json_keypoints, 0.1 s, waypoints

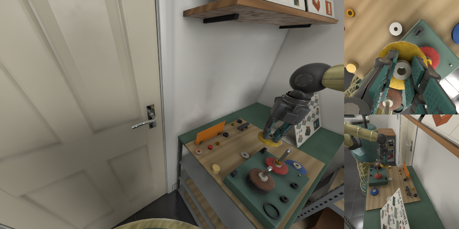R 640 -112 230, 1 2 -100, 0 -100 -2, 23. Camera 125 47 562, 70 45 -56, 54 -84 0
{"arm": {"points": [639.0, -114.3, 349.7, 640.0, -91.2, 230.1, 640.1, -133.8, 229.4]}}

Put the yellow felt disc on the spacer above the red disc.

{"arm": {"points": [641.3, -135.6, 359.7, 642.2, -124.5, 239.8, 642.3, -145.6, 239.7]}}
